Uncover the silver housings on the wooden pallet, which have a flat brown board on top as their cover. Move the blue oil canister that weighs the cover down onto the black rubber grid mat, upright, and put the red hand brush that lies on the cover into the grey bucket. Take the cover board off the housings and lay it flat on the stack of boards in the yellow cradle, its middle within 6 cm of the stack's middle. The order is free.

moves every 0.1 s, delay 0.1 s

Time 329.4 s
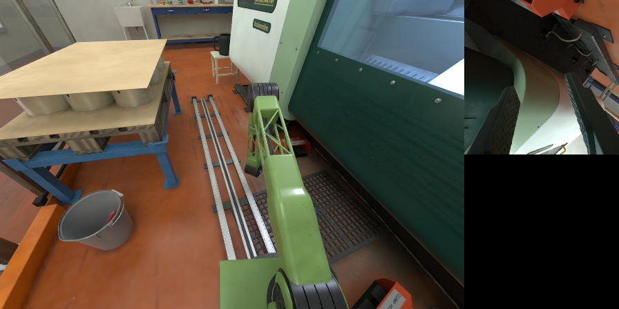C544 R568709478553518583438575524048e535582426 E497544

R477476550511486504500
R477474548511486504500
R476472546511486503500
R476469544510485503500
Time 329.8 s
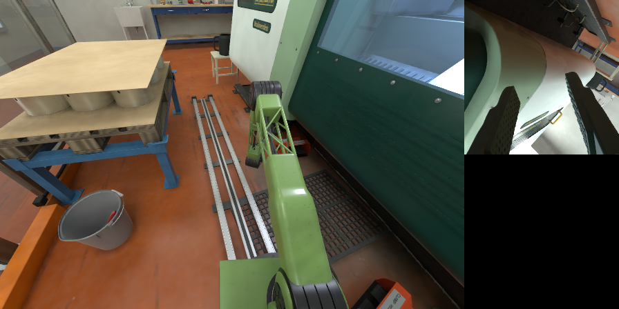C544 R558699499536507593429567522048e537580425 E497544

R475467542510485503500
R475464540511485502500
R474463538511485501500
R475460536511485500500
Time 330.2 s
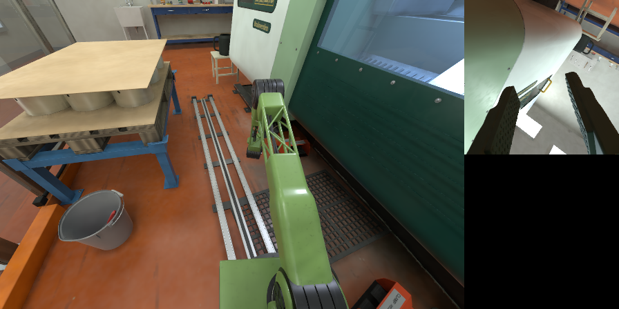C544 R547685518516493599422561517048e539578425 E497544

R474458533510484500500
R474457530510484500500
R474455528511484499500
R474455525511484498500
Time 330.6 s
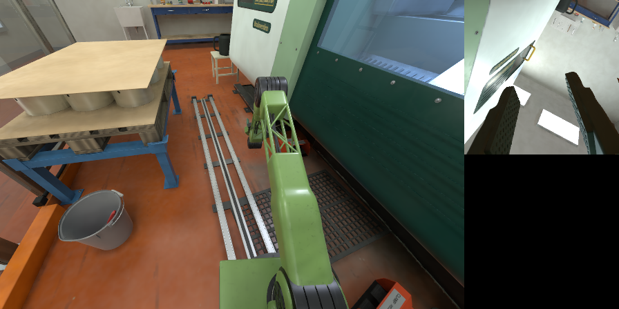C544 R534664534491476597419558508048e542575424 E497544

R474453522511483497500
R474453519510483496500
R476454516510484495500
R476453513510484495500
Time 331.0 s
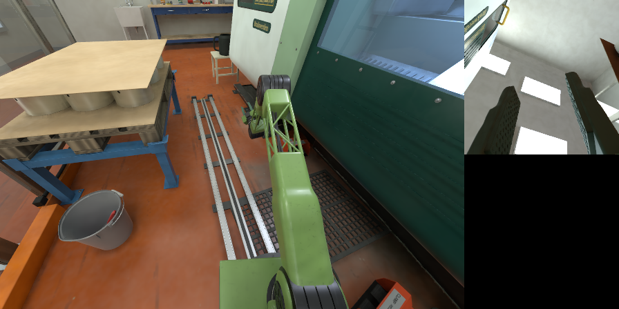C544 R523644543468462587421562498048e545572423 E497544

R477454510510484494500
R477455507510484493500
R479457504509484492500
R481459502509485491500
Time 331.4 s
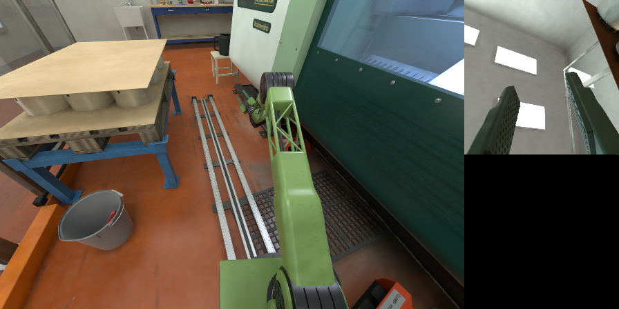C544 R514627547449455573428568491048e547570422 E497544

R483460499509486490500
R484463498509486489500
R486464496509486488500
R488467495508487488500
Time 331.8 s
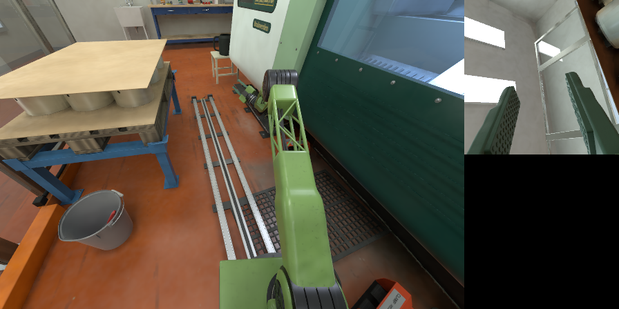C544 R505609547429456554441579487048e550567421 E497544

R489469494508488487500
R491471494508489486500
R494473493508490486500
R496475493507491485500
